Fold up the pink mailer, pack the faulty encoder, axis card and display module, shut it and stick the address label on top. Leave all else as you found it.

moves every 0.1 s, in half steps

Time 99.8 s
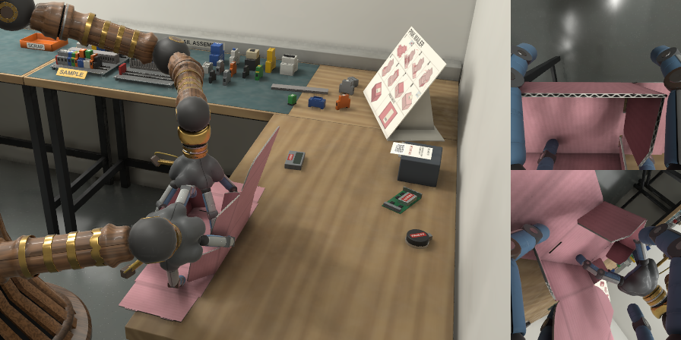C529 R467685515511556582511417555172t500401678i593500679m500593679r406500679e356656460 L470706564503600499455502589196t500610679i615499677m500391679r388501678e443635666

R496502507493512502500t500466488i506500500m500506500r493501500 Li488500505
R493504509491512502500t500472489i502500500m500502500r496500500 Li487500505r504499501
R490506512491512502500t500473489i505500500m500505500r493500500e474506489 Li487500505
R487506515496514501500t500477491r495500500e470512489 Li488501505r505498502
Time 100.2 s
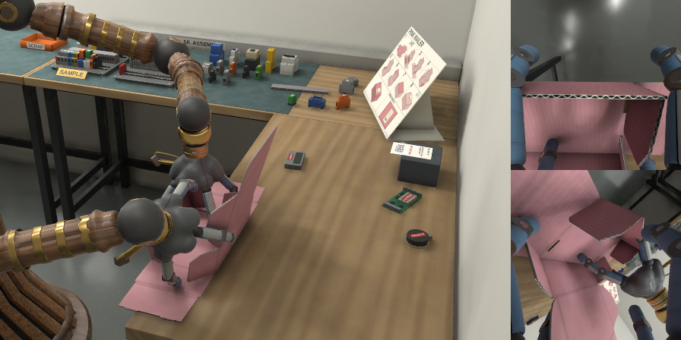C529 R466684517518561577514421559189t500388675i597500679m500597679r399500679e352656457 L470706564502600498455503589196t500610679i611499678m500391680r388501678e443635667

R484508519499514498500t500482493 Li488501505m500498499
R479510523503512497500t500489497i499500500m500499500r497500500 Li488501505r506498503
R483516522504510499500t500508503r501500500
R494520515506506500500t500519506i491500502m500491502r510500503
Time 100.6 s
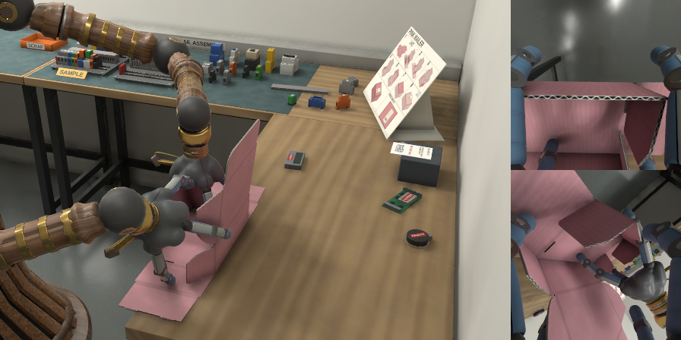C529 R464683519526563574515422561193t500385675i597500679m500597679r395500679e345660455 L470706564502600498455502589196t500610679i610500679m500391679r388501678e443635666

R501524513511502499500t500519505 Lr507497503
R506520508511502497500t500512503r509500502 Lm500498499r508497503
R505514504507502498500 Lr508497503
R505516504t500501500i497499500m500498500r503500500 Lm499498499r509497503
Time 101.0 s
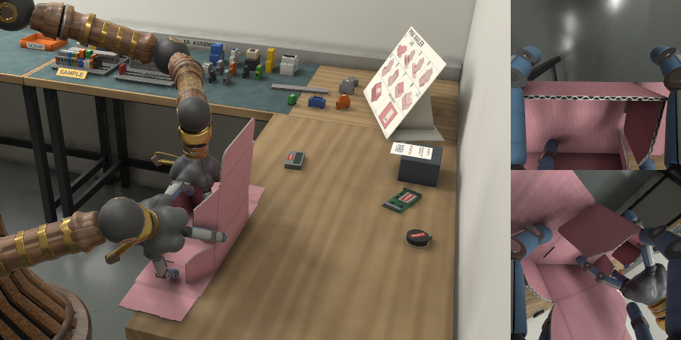C529 R464687520527560575515420558163t500407680i592502680m500590681r406500681e343663457 L470706564502600499455502589196t500610679i609500679m500390679r388501678e444635666

R505518504503500497500i496498500m500498500r502500500
R505520504t500499500i495498501m500497500r503500500
R507522504t500499499i492496500m500495499r505500499 Lr510497503
R509524507t500500499i489495501m500493500r507500500 Lr510497504
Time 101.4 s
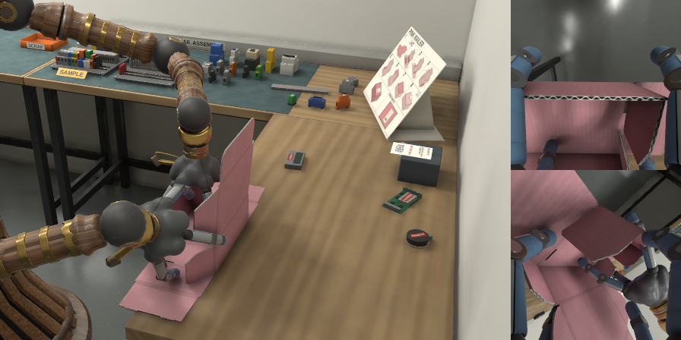C529 R464688520526560576515420558151t500415680i592507679m500585680r410501681e344663458 L470706564502600499455502589196t500610679i609500679m500390678r388500678e444635666

R509524507t500500499i486494501m500492500r508499500
Rt500502500i483492501m500491500r510499500 Li491501504r511497504
Rt500501500i482491501m500491499r511499500
Rt500502500i481490501m500492499r511499500
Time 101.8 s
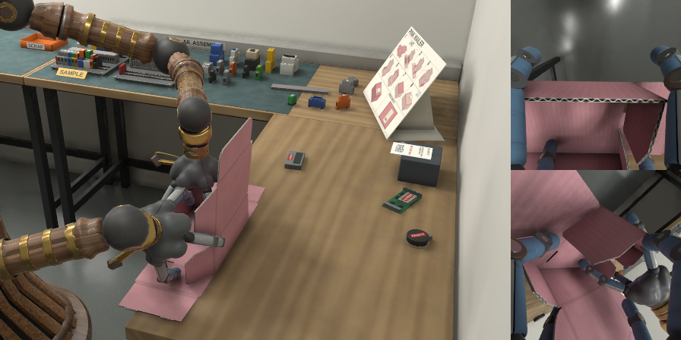C529 R464689520525559577516419557136t500419680i589510678m500575680r414501680e345664458 L470706564502600499454502589196t500610679i609499679m501389678r389500678e444635666

Rt500502500i481490502m500494500r512499501 Li491502504r511497504
Rt500501500 Lm498500500r511496504
R502514509t500498500i494489502m500502500r506499500 Li496502502r511497504
R500510508t500496500i499491502m500505500r504500500 Li505500498
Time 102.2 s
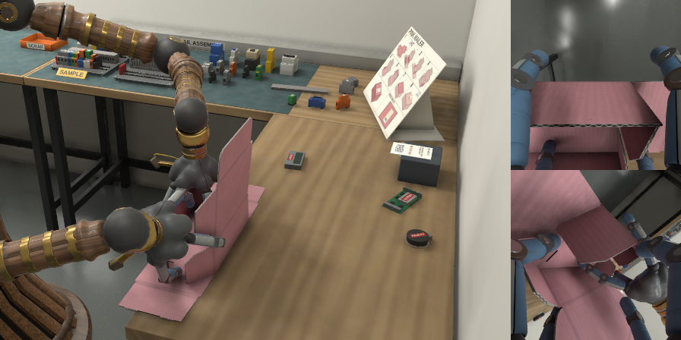C529 R465689520525558577515419556132t500420680i577512678m500572680r415500680e345664459 L471707565506600500455503589196t500610679i601501683m502388678r392500679e444635667

R500502508497502497500t500492500i506491502m500512500r499500500 Li508499496m496503501r509497503
R498494506498502499500t500495499i506492500m500511499r500500499 Li508499496m495503502r508496503
R498488506498502499500t500489499i512493500m500515499r494501499 Lm495504502
R499484504498502499500t500496499i507492499m500507499r499501499e498490491 Li503499499r507496503
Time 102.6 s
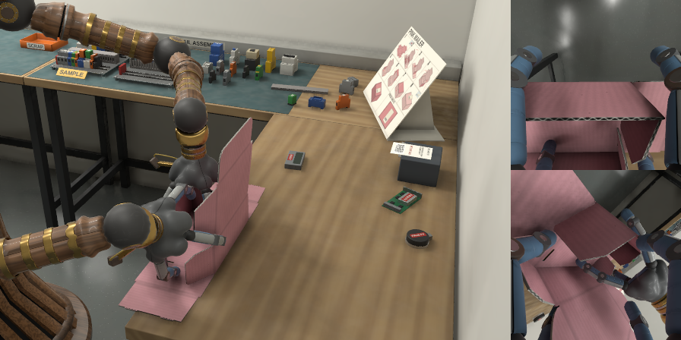C529 R465687521525559577517419556155t500412679i586504679m500586679r411500679e345664458 L471707565506600499456503590196t500610679i609501679m502388678r392500680e444635667

R498482501500502500500t500492499i512494499m500509499r494501499 Lm494505502
R498486499t500490500i512496500m500511500r488501500
R498492501t500488500i515499500m500515500r481501499 Lm494506503r507496502
R497496503499500498500i510500500r483500499
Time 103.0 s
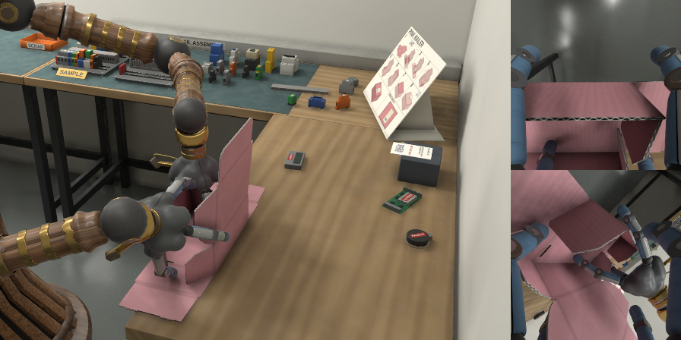C529 R464685521525558577518419556181t500400679i601500679m500600679r396501678e344662457 L471707565506600499456503590196t500610679i611500679m501388678r391501679e444635667

R497500503497500497500t500493500r488500499 Lm494507503r507495502
R497500503 Lr506495502
R497498503499500498500t500499500r499500500 Li499500500
R497498503499500498500t500499499r503500500 Lm494508502
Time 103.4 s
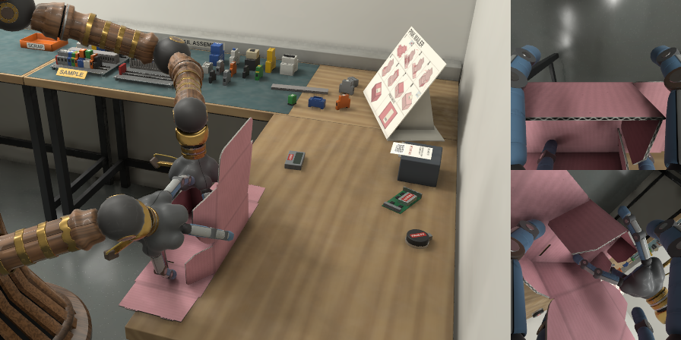C529 R463684521527559576516419557188t500396679i604500679m500604679r388500678e343663457 L470707564506600499456504590196t500610679i610500679m500388678r391501679e443635667

R497498503499500498500r505500501
R497498503499500498500r505500501 Lr506494502
R497498503499500498500r505500501 Lm494509503
R496498505497500497500
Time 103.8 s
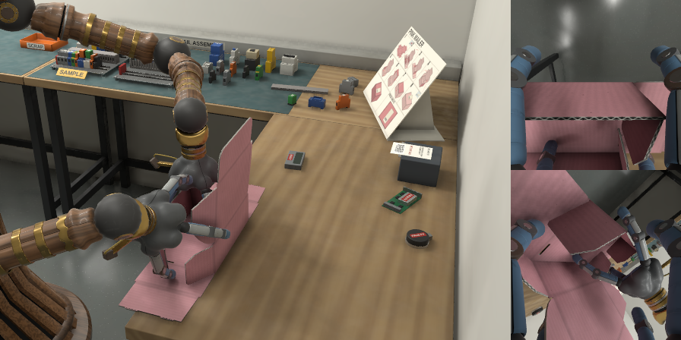C529 R463684521528559576515420558188t500396678i604500679m500604679r394500679e342663456 L470707564506600499456504590196t500610679i610500679m500388678r390501679e443635667

Rr504500500
R497498503499500498500 Lm494510504
R497498503497500497500
R497500503495500495500 Lr507493502
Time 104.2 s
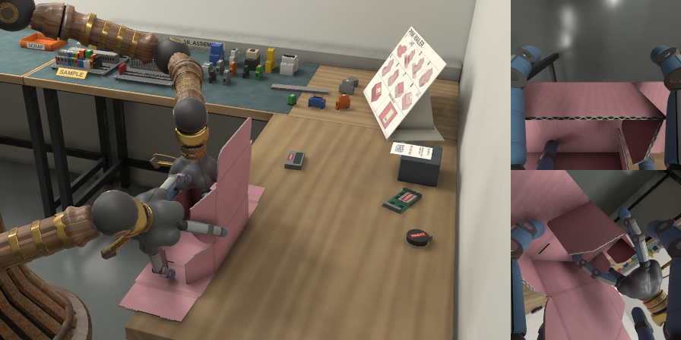C529 R462684521529560575513420559188t500396678i604500679m500604679r397500678e341663456 L470707564506600499456504590196t500610679i610500679m500389678r390501679e443635667

R499504504493500490500 Lm495511504
R499508504491500487500r500500501 Li499499501r507493503
R499508504492502485500
R501508504491502487500t500502501i498500501m500498501r504500501 Lm494512504r507492503
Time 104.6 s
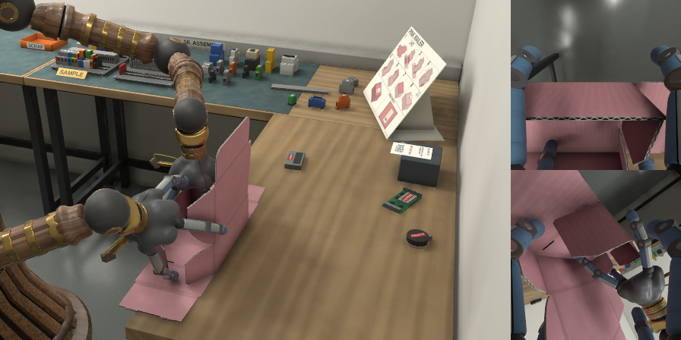C529 R462685521535561571506423563187t500397679i604500679m500604679r396500679e338666457 L470707564506600499455504589196t500610679i610500679m500389678r390501679e443635667

R501510504494500492500t500505502i492500502m500493502r510500502 Li499500500
R503510503t500505502i490500502m500491502r511500502
R506510502502500501500t500504501
R508510502503500505500t500503500i494500501m500494501r508500501e510494501 Lm495513504
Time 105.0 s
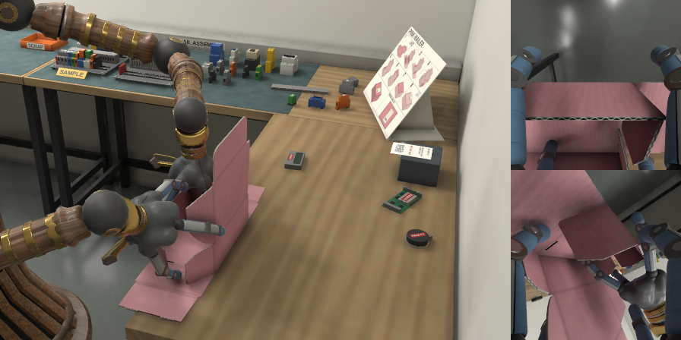C529 R463687521536561570505424564171t500404681i594500681m500595681r405500680e337667457 L470707564506600499455504589196t500610679i609500679m500389678r390501679e443635667

R507512504505498505500t500503500i494500501m500494501r508500501e515492500
R507512504505498505500t500503500i492500501m500492501r509500501e513498504
R505514504507500506500t500504500i491500500m500491500r511500501 Li501500500r507492502
R505514504509500507500t500504500i490500500m500490500r512500501 Lm495513505
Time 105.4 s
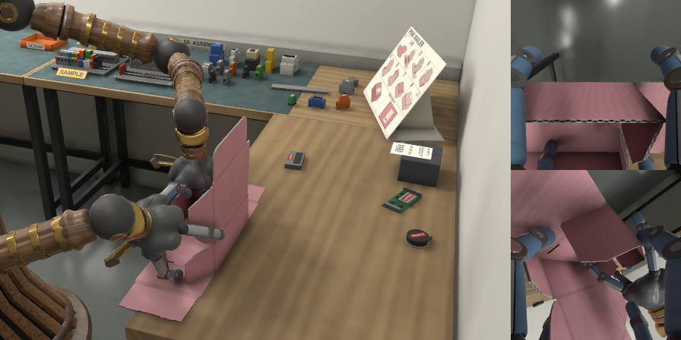C529 R464688520534561571507423563157t500411681i589500681m500588682r410501681e339665457 L470707564506600498455504589196t500610679i609500679m500389678r390501679e443635667

R505516504509498507500t500505500i488500500m500490500r514499500
R505516505509498507500t500505499i487500499m500489499r516499499 Lm495514505r507492503
R505516505508500508500t500506499i485499499m500489499r518499499
R503514505509500507500t500506499i484499499m500489498r520499499
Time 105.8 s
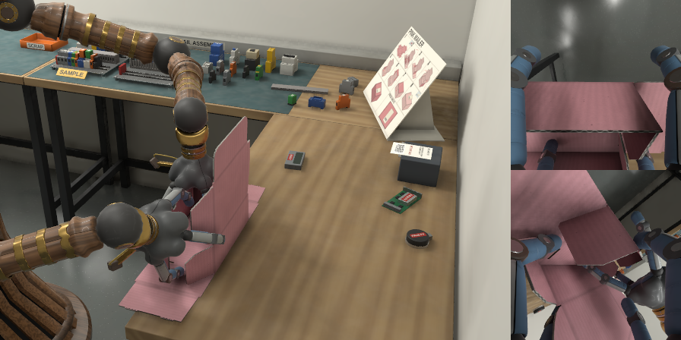C529 R465690520530560574511420559131t500423680i583501680m500574681r416502680e341665458 L470707564506600498455504589196t500610679i610500679m500389679r390500679e443635667

Rt500502500i486499500m500494499r517498500
Rt500496500i491499500m500503500r511497500 Lr508492502
Rt500492500i495498500m500509500r507496500
Rt500490499i498498500m500512500r504497500 Lm494514504
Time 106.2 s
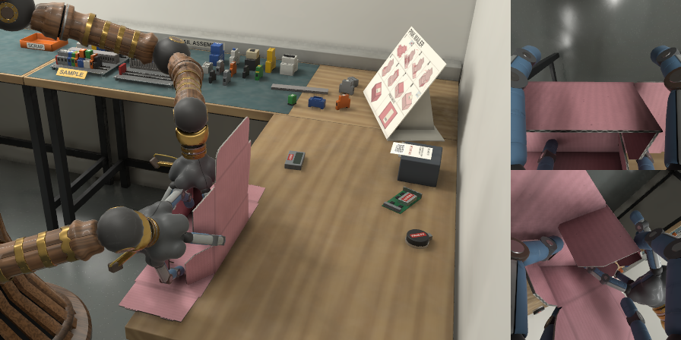C529 R465690520530558575511419558131t500425680i583501680m500575680r415503679e342666459 L471707564506600498455504589196t500610679i610500679m500389679r390499679e443635667

R501506504t500489499i501499500m500511499r502497500 Lm494515504
R501510504t500488499i502499500m500509499r501498500
R501514504i502499500m500507499r500498500
R501516504t500487500i502499500 Lr508493503
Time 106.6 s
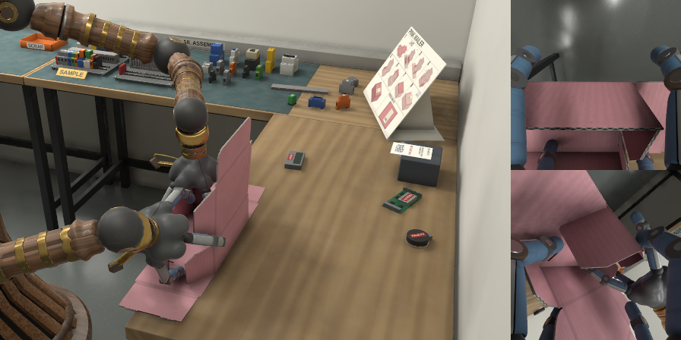C529 R465691520530559575512420558140t500426679i587501679m500586679r415501679e342666459 L471707564506600498455504589196t500610679i610500679m500390679r390499679e443635667

R501516504t500486500m500503500r499499500 L498508506
Rt500485500i500499500m500502500 L496484507r508494503
R500514506502500501500t500483500i500499500m500502500 L492456508
L485430510m500505502r501502500e511464499
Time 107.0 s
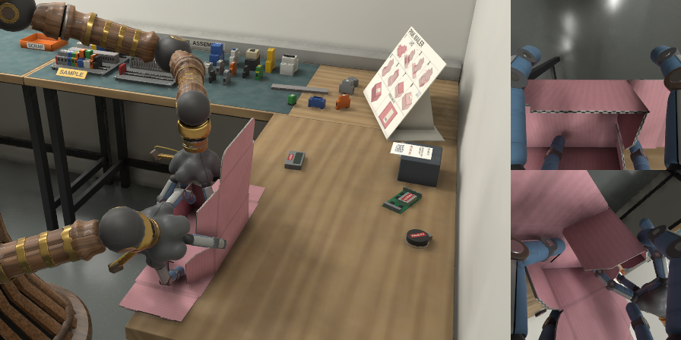C529 R465691520529560574513420559140t500429679i589501679m500588679r413500679e342666458 L469701565502600499455501589188t500610679i610500679m494403683r397493681e444634667

L482412512m504491498r495506498e512458503
L487406515m505488497r494506498e511456505
Rm500501500 L495420519500502500500t500495500i495500500m504495496r500504498e509458513
L506452524499504496500t500494500m502499498e503476519
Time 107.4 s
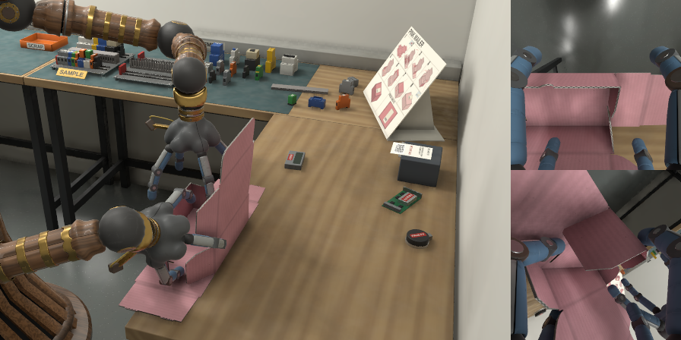C529 R465691520529560575512420559141t500428679i590501679m500589679r413500679e342666458 L467683569502600499456501590192t500607679i607500679m499395680r394499679e446624670

Rr499500500 L510480530500504494500t500490500i491500500m501506499r508501500e499488527
L514494533500504492500t500488500i489500500m501510500r511501500
L514496533500504492500i489500500m500511500r511500500
L512496532498504491500t500493500i489500500m500510500r511500500
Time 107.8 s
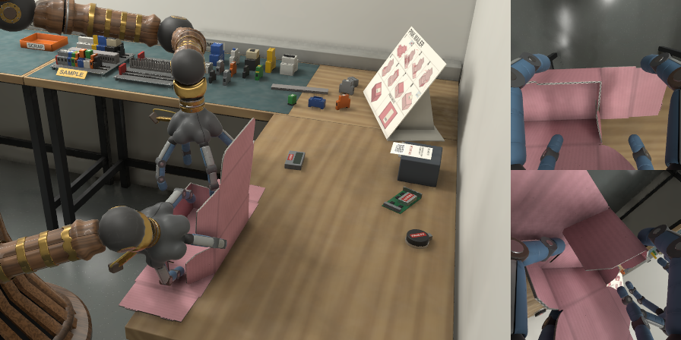C529 R465691520529560574512420559141t500428679i590501679m500589679r412500679e342666458 L471681575508600499459504591169t500594679i595500679m500406680r406500679e445622677

L514496533499504489500t500495500i489500500m500510500r510500500
L514498533501504490500t500495500i489500500m500510500r511500500
L514496531500504492500t500494500i489500500m500510500r511500500
L512496530498504491500t500493500i489500500m500510500r511500500
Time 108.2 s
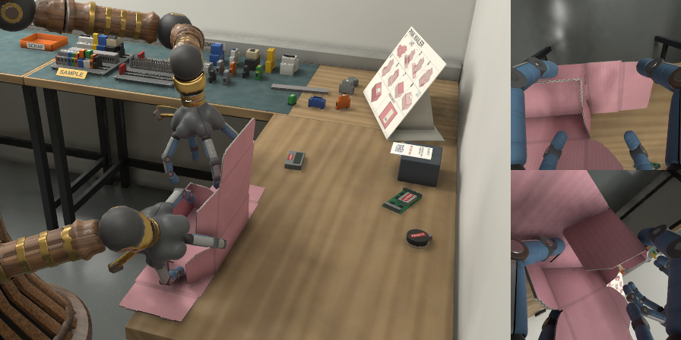C529 R465691520529560574512420559141t500428679i590501679m500589679r412500679e342666458 L474680581515599498462507592153t500588679i583500679m500416679r417500679e444622684

L512496530498504491500t500492500i489500500m500510500r511500500
L512496532498504491500t500492500i489500500m500511500r511500500
L514496533499504489500t500492500i489500500m500511500r511500500e491490533
L514498533501504490500t500491500i488500500m500511500r512500500
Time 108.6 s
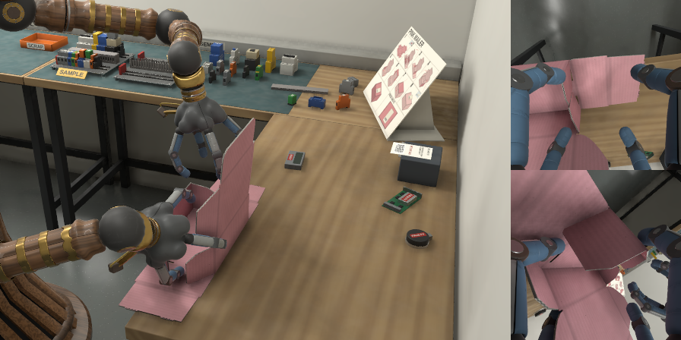C529 R465691520529560574512420559141t500428679i590501679m500589679r412500679e342666458 L477679589523597497466511594128t500577679i569500679m500430679r431500679e441621692

L511498526500504492500t500491500i488500500m500512500r512500500
Lt500491500i488500500m500512500r512500500
L499498504t500489500i494500500m500511500r506500500
Lt500488500i495500500m500506500r505500500
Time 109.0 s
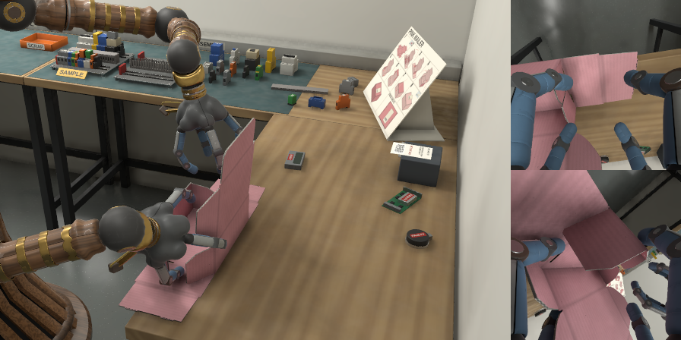C529 R465691520529560574512420559141t500428679i590501679m500589679r412500679e342666458 L478679591525597496468512594106t500567679i558500679m500442680r443500679e440620696

Lt500488500m500504500
L500500500t500498500i493500499m500506499r506500499
L499502504501500498500t500493498i486500496m500514496r514500496
L499510525504498485500t500498499i498500499m500502499r502500499
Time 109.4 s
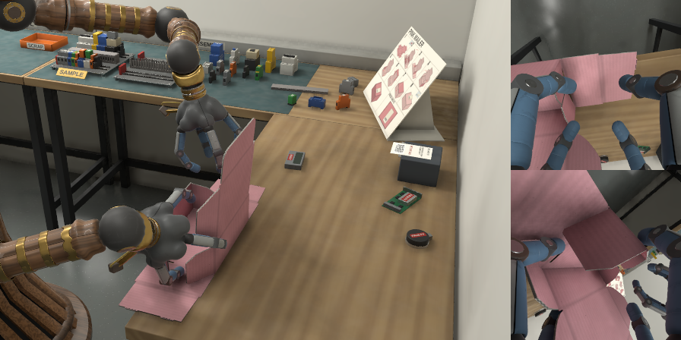C529 R465691520529560574512420559141t500428679i590501679m500589679r412500679e342666458 L479679592527596497468512594085t500556678i548500677m500452678r452500677e440620696

L501518548508498471500t500497500i504500501m500496501r496500501
L497522555510500465500m500492502r492500502
L493524554512500466500
L490526551514502466500
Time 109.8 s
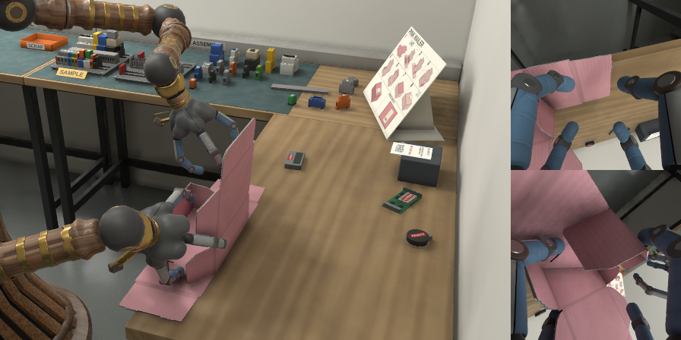C529 R465691520529560574512420559141t500428679i590501679m500589679r412500679e342666458 L479684604551586504471512595090t500555679i554500679m500446679r446500679e436621704

L489526549515504467500e491496516
L489526549515504467500e494492513
L489528547515504467500
L491532539514502473500
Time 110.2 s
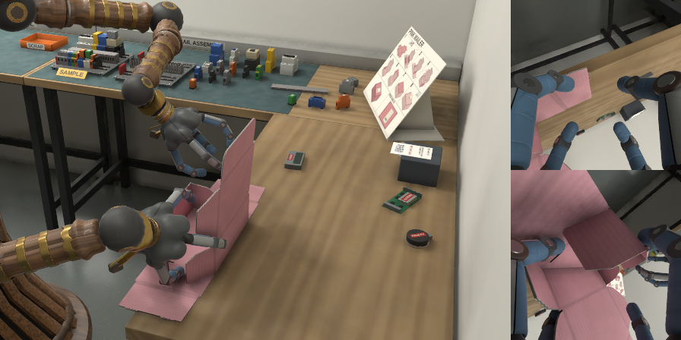C529 R465691520529560574512420559141t500428679i590501679m500589679r412500679e342666458 L477690615570570511477508597090t500555679i555500679m500445679r445500679e434620708

L494538528510502478500
L503548513508500488500
L508554502e502526484
L516546494e504518487
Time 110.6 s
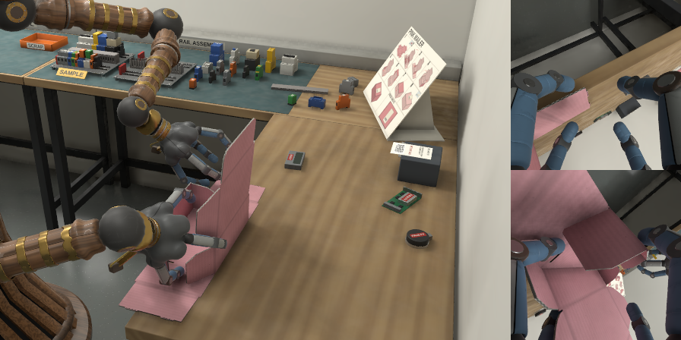C529 R465691520529560574512420559141t500428679i590500679m500589679r412500679e342666458 L479700617576564514478505597090t500555679i555500679m500445679r445500679e434624707

L524532490e504514487
L532516488e506506487
L536500489498500501500e505498491
L526474497491502502500e496484515
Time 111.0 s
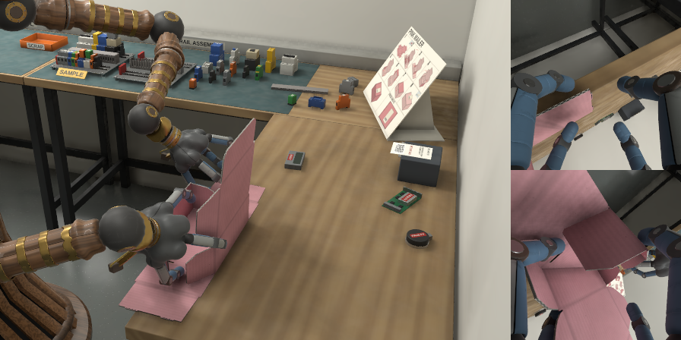C529 R465691520529560574512420559141t500428679i590501679m500589679r412500679e342666458 L486703615575565513477507597090t500555679i555500679m500445679r445500679e435626704

L510452507485502502500e485476537
L503442513478502504500e474474555
L501442513476502506500
L502444509471502508500
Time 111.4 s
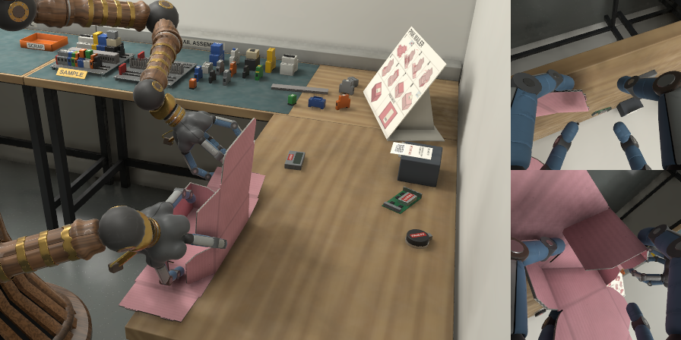C529 R465691520530560574512420559141t500428679i590500679m500589679r412500679e342666458 L486691616573568502478521595090t500555679i556500679m500445679r445500679e430621715

L499448502466502509500i499500499
L498450493464500511500i498500499
L498454485465500513500e468500539
L496458476467500516500
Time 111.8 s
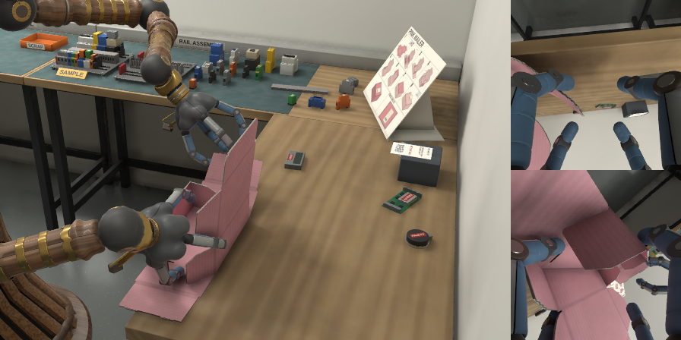C529 R465691520530560574512420559141t500428679i590500679m500589679r411500679e342666458 L486680614567573483475543587090t500555679i556501679m500445679r445500679e421620727

L496460470470500519500
L497466458480502526500i498498500
L500472448489504530500
L501482444497504532500
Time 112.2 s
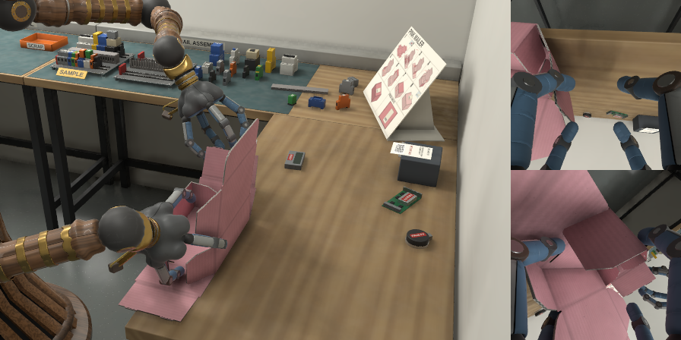C529 R465691520530560574512420559141t500428679i590500679m500589679r411499679e342666459 L485674604551582473466548581090t500555679i555501679m500445679r445500679e423618725

L502492447501504534500i498497500
L504500449504504537500e549474437
L505508452506504537500e548478430
L505518452507506535500i505493501e546490426
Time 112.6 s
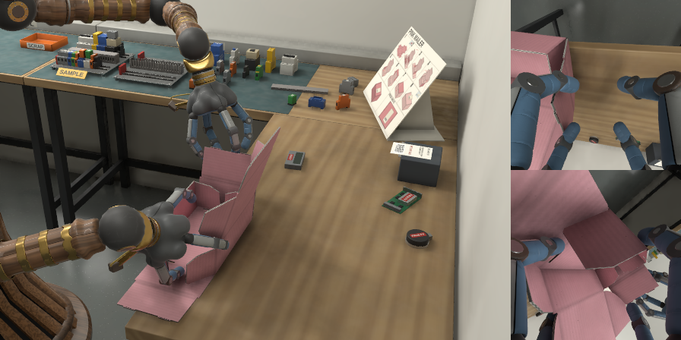C529 R465691520530560574513421559142t500428679i590500679m500589679r407498678e342666458 L486675594526593474458535584089t500555679i550504678m497447679r445500679e433612713

L507526454507506535500i506493501m504498500
L508530457506506537500i506492501
L506528462505506535500i505493501m502498500
L502518478503502519500m500499500
